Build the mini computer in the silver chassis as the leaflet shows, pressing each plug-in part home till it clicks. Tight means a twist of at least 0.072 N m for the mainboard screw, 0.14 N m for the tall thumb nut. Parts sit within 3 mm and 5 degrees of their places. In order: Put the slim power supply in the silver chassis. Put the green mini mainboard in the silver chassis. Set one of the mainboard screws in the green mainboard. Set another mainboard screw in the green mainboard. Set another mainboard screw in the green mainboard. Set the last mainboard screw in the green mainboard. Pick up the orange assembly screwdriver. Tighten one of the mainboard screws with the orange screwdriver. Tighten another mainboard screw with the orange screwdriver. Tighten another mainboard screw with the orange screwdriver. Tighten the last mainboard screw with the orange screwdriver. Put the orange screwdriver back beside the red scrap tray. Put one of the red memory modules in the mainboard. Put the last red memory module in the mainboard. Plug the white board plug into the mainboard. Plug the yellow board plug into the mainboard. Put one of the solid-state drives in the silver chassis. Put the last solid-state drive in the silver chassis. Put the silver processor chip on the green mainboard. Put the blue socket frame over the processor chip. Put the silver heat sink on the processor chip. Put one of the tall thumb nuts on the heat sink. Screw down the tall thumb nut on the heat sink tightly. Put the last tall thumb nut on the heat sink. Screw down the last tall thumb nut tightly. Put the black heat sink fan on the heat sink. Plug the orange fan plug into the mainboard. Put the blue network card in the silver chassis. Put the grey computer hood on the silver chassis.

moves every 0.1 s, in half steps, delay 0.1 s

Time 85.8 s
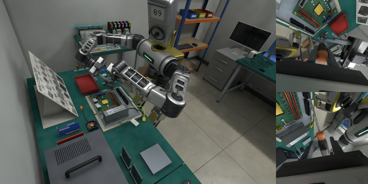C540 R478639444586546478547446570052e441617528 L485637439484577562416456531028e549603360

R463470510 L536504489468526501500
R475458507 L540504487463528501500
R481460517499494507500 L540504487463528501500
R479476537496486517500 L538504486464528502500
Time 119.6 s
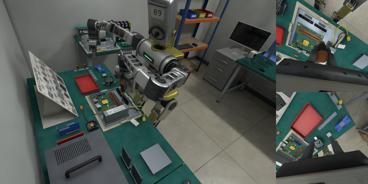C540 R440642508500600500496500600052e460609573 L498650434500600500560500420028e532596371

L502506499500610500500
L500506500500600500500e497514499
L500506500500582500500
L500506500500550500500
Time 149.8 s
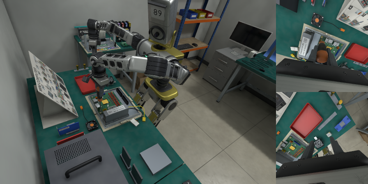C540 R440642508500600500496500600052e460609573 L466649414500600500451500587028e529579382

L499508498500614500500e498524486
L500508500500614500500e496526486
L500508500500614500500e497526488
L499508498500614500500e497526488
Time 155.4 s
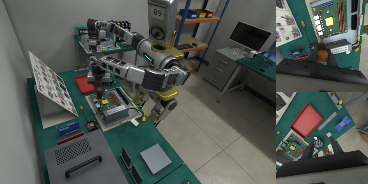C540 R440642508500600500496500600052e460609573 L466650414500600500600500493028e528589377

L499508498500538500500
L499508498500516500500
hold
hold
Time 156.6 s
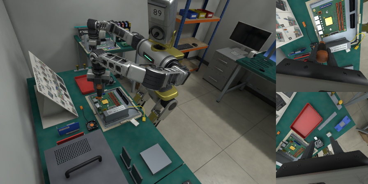C540 R440642508500600500496500600052e460609573 L466644414499600500598501521028e529585377

L494470511502392499500e498468520
L489472516500388500500e494468527
L484480524500388500500e486472532
L479486533502388499500e482474538
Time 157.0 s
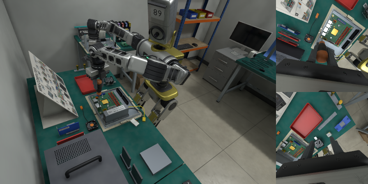C540 R440642508500600500496500600052e460609573 L464638417500600500551500586028e527579383

L474494540502390499500e476478545
L471498545500390500500e473482549
L469500550500390500500e471484554
L468500551500388500500e471488560
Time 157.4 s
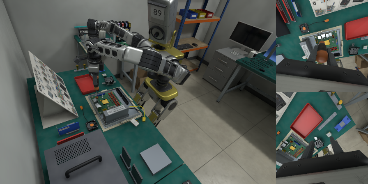C540 R440642508500600500496500600052e460609573 L458637427500600500471500596028e522575394

L466498552500388500500e473490564
L468498551501388502500e475492563
L469500550501390502500
L471500545500390500500e474514546
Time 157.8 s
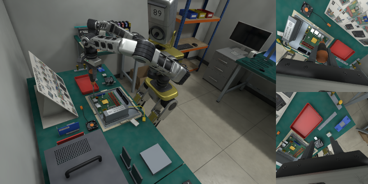C540 R440642508500600500496500600052e460609573 L451637438500600500409500542028e516573407

L476502536500388500500e476522530
L483506527501392502500e482518519
L490510517501408502500e488514512
L492510512502428499500e492508512
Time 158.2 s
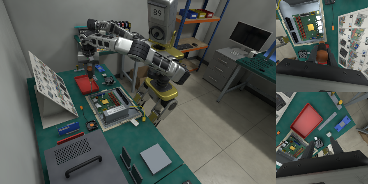C540 R440642508500600500496500600052e460609573 L447638444499600500406499467028e512577413

L496506506502458499500
hold
hold
hold
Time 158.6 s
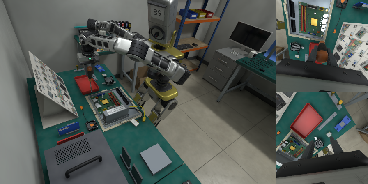C540 R440642508500600500496500600052e460609573 L446639445500600500413500450028e511577414

hold
L502510504498498501500
L502520506497498499500
L502526504
L500526500
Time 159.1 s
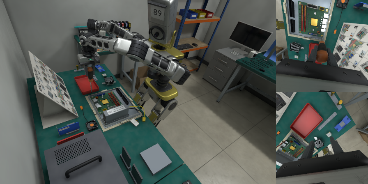C540 R440642508500600500496500600052e460609573 L446642446500600499414500449028e510579414

L501524497
L500520500
L500512500
hold
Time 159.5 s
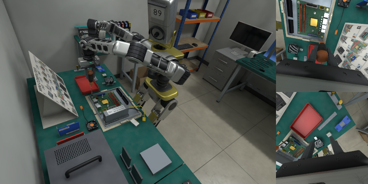C540 R440642508500600500496500600052e460609573 L446647446500600499414500449028e510580413

hold
hold
L500504500
L500510500
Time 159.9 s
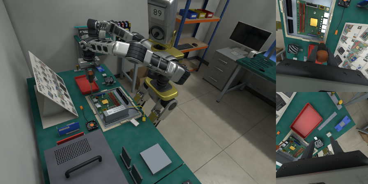C540 R440642508500600500496500600052e460609573 L446647446500600499414500449028e510581413

L500512500
L500510500500504500500
L500506500500524500500
L500506500500552500500
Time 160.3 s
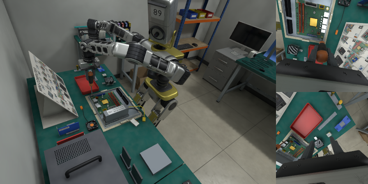C540 R440642508500600500496500600052e460609573 L446649446500600499410500456028e509582412

L500506500500580500500e497510493
L500506500499600498500
L500506500499610498500
L499506498499612498500e495518489
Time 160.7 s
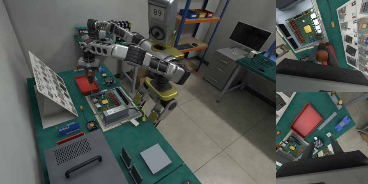C540 R440642508500600500496500600052e460609573 L446649446500600499403500522028e508585410

L499506498499612498500
L499506498499612498500e497516493
L499506498499612498500
L499506498499612498500
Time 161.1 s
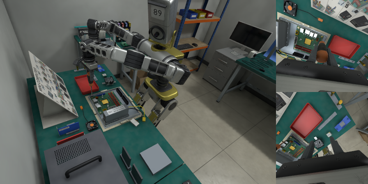C540 R440642508500600500496500600052e460609573 L446649446500600500451500587028e508588409

L500506500500612500500e497516493
L500506500500612500500
L500506500499614498500e497514497
L500506500499614498500
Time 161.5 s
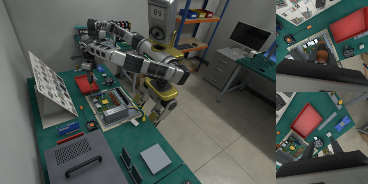C540 R440642508500600500496500600052e460609573 L446649446500600500531500595028e507591407

L500506500500612500500
L499506498500612500500e499512494
L499506498499612498500
L500506500497612499500
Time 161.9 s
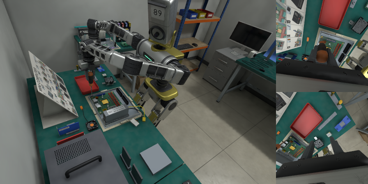C540 R440642508500600500496500600052e460609573 L446649446500600500591500541028e506594406

L500506500498612501500e498510496
L499506498500612500500
L499506498500612500500
L500506500500612500500e499508498
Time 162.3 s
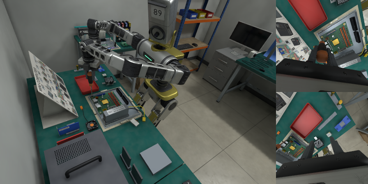C540 R440642508500600500496500600052e460609573 L446649446500600500592500461028e506596406

L500506500498612501500
L500506500498612501500
L499506498500612500500e498510496
L499506498500610500500
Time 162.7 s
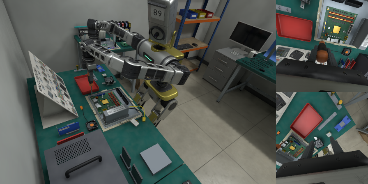C540 R440642508500600500496500600052e460609573 L446649446500600500533500406028e506598405

L500506500500592500500
L500506500500568500500
L500506500500538500500
L500506500500514500500
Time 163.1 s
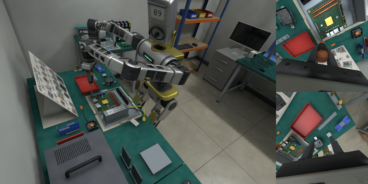C540 R440642508500600500496500600052e460609573 L446649446500600500483500401028e506599405

hold
hold
L500498500500496500500e499492503
L500492500500486500500e501490502
L500490500500458500500e500488504
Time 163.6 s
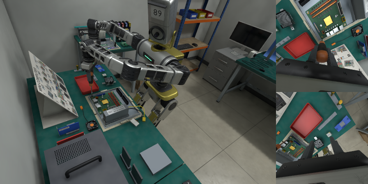C540 R440642508500600500496500600052e460609573 L446649446500600500484500401028e506598405

L500494500500430500500e500488504
L498498501500408500500
L500500500500396500500
L500500500500390500500
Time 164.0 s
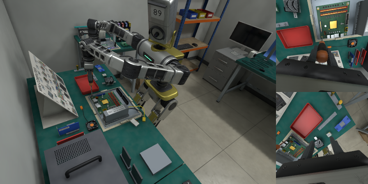C540 R440642508500600500496500600052e460609573 L446648446500600500539500408028e506597406

L500500500498390501500e502490504
L498500501498390501500
L498500501501388502500e502486504
L500500500501388502500
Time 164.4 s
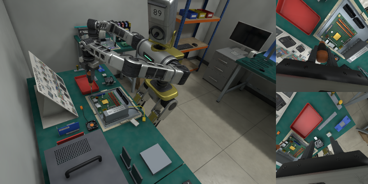C540 R440642508500600500496500600052e460609573 L446648446500600499594500466028e506595406

L501498497500388500500
L500498500500390500500e502486506
L500500500500390500500
L500500500500388500500
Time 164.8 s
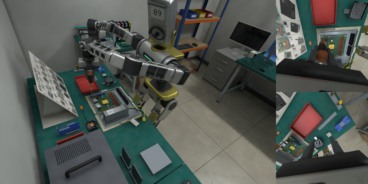C540 R440642508500600500496500600052e460609573 L446648446500600499588500547028e507592407

L499500498501388502500e504488500
L499498498501388502500
L502498499500388500500e504484505
L500500500500390500500
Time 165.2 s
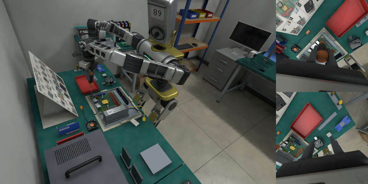C540 R440642508500600500496500600052e460609573 L446648446500600499524501597028e507589408

L500500500500390500500
L502500499500388500500e505484507
L502500499501388502500
L501498502501388502500
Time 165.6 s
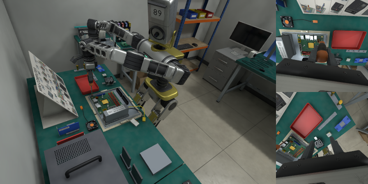C540 R440642508500600500496500600052e460609573 L446648445500600499444501583028e508586409

L500500500500390500500e505484511
L500500500500402500500
L501500502500418500500
L500500500500452500500
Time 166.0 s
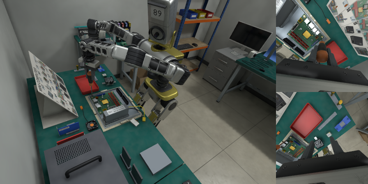C540 R440642508500600500496500600052e460609573 L446648446500600499402500521028e509584411

L500504500500484500500
L500508500
L500512500500504500500
L500508500500524500500
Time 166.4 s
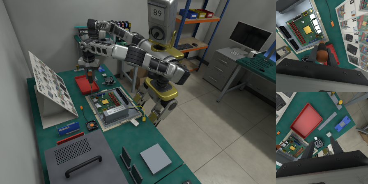C540 R440642508500600500496500600052e460609573 L446649446500600499400500507028e509584411

L500506500500550500500e498506496
L499506498500580500500
L499506498500602500500
L499506498499610498500e496518491
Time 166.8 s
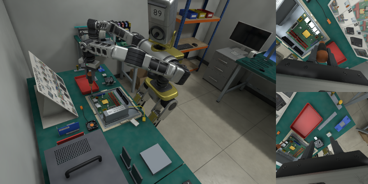C540 R440642508500600500496500600052e460609573 L446649446500600500413500549028e508587409

L500506500499612498500
L500506500499612498500e496514495
L500506500500612500500
L500506500500612500500
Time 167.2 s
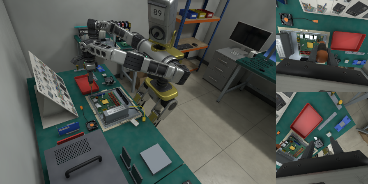C540 R440642508500600500496500600052e460609573 L446649446500600500477500597028e507589408

L500506500499612498500e496514500
L500506500499612498500
L500506500500612500500
L499506498500612500500e498512494
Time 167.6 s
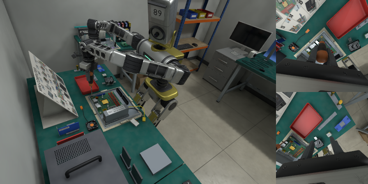C540 R440642508500600500496500600052e460609573 L446649446500600500556500583028e507592407

L499506498500612500500
L500506500498612501500
L500506500498612501500e498512496
L500506500499612498500
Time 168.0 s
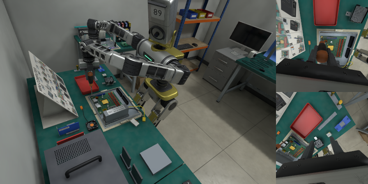C540 R440642508500600500496500600052e460609573 L446649446500600500599500516028e506595406

L500506500500612500500e496510500
L500506500500612500500
L500508500500612500500
L500506500500612500500e500508496
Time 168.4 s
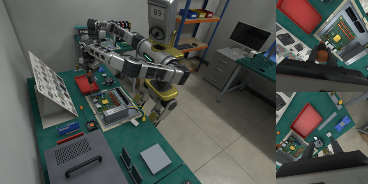C540 R440642508500600500496500600052e460609573 L446649446500600500579500438028e506597406

L500506500500612500500
L500508500500612500500
L500508500500608500500e497508499
L499508498500592500500
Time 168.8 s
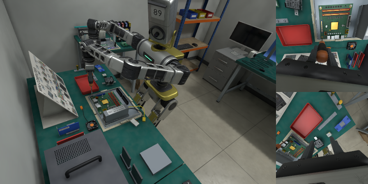C540 R440642508500600500496500600052e460609573 L446649446500600500509500400028e506598405

L500506500500570500500
L500506500500540500500
hold
hold
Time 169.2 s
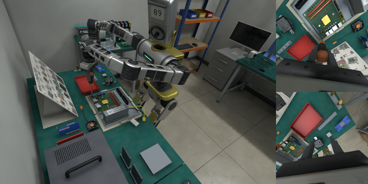C540 R440642508500600500496500600052e460609573 L446649446500600500467500406028e506599405

L500498500500496500500
L500492500500484500500
L500490500500458500500
L500494500500432500500e500490504
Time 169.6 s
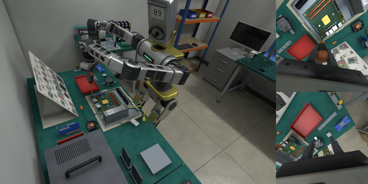C540 R440642508500600500496500600052e460609573 L446648446500600500476500403028e506598405

L498500501500410500500
L498500501500396500500
L500500500500390500500e503490501
L500500500500388500500
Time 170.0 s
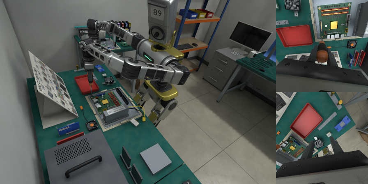C540 R440642508500600500496500600052e460609573 L446648446500600500544500410028e506597406

L500498500498388501500
L500500500500388500500e502488504
L500500500500390500500
L500498500500390500500
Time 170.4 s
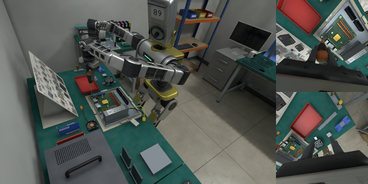C540 R440642508500600500496500600052e460609573 L446648446500600500596500473028e506594406

L500500500500388500500e503488503
L499500498499388503500
L499498498498388501500
L500498500500388500500e501488506
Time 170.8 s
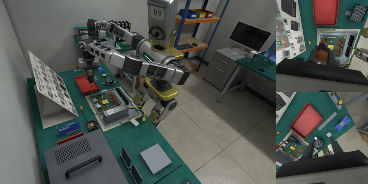C540 R440642508500600500496500600052e460609573 L446648446500600499585501553028e507592407

L500500500500390500500
L500500500501390502500e503484503
L500500500501388502500
L500498500501388502500
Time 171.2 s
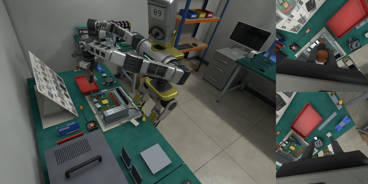C540 R440642508500600500496500600052e460609573 L446648446500600499518501598028e507589408

L502500499500388500500e505484507
L502500499500390500500
L500498500500390500500
L500500500501390502500e503484507
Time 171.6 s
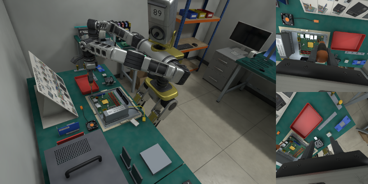C540 R440642508500600500496500600052e460609573 L446648446500600499440501580028e508587409

L500500500501400502500
L501500502500418500500
L501502502500452500500
L500502500
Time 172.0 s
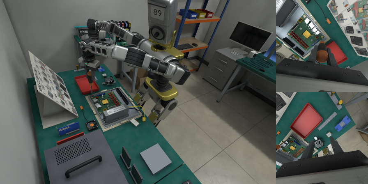C540 R440642508500600500496500600052e460609573 L446648446500600499403500525028e508584411

L501506497
L499512498500506500500
L500510500500536500500e497506499
L500506500499572498500e497508499
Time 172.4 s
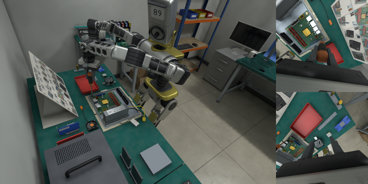C540 R440642508500600500496500600052e460609573 L446649446500600500404500526028e508585410

L500506500499596498500
L500506500499608498500
L500506500500612500500e497514493
L499506498500612500500
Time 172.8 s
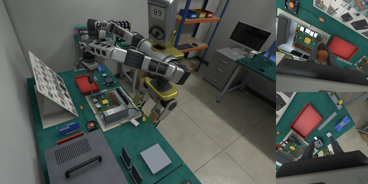C540 R440642508500600500496500600052e460609573 L446649446500600499444500583028e508588408

L500506500499614498500
L500506500499614498500e496518495
L500506500499612498500
L500506500500612500500
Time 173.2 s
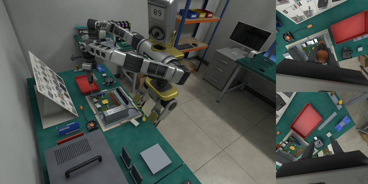C540 R440642508500600500496500600052e460609573 L446649446500600500524500597028e507591407

L499506498500614500500e498512494
L499506498499614498500
L500506500497614499500
L500508500498612501500e499512494
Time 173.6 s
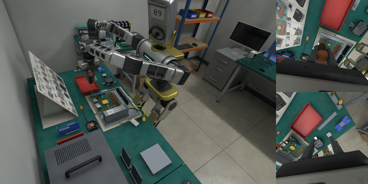C540 R440642508500600500496500600052e460609573 L446649446500600500588500547028e506594407

L499506498500612500500e498508496
L499506498500614500500
L500508500498614501500
L500508500498614501500e500510496
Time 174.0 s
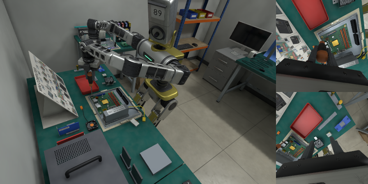C540 R440642508500600500496500600052e460609573 L446649446500600500594500466028e506596406

L500508500500614500500e499506498
L499506498499612498500e498508501
L500508500500612500500
L500508500500612500500
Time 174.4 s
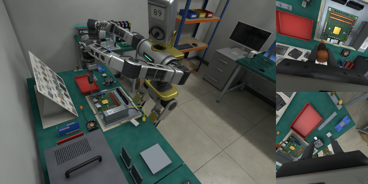C540 R440642508500600500496500600052e460609573 L446649446500600500539500408028e506598405

L500508500500604500500e499508498
L500506500500590500500
L500506500500554500500
L500506500500520500500
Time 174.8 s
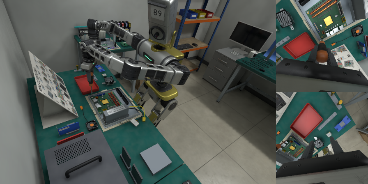C540 R440642508500600500496500600052e460609573 L446649446500600500471500404028e506599405

hold
hold
L500498500500496500500
L500492500500486500500
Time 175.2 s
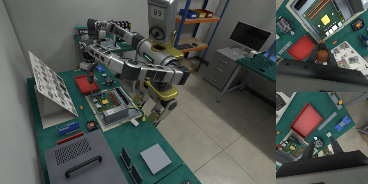C540 R440642508500600500496500600052e460609573 L446649446500600500468500405028e506599405

L500490500500458500500
L500494500500430500500
L498498501500410500500e502490504
L499500503500396500500
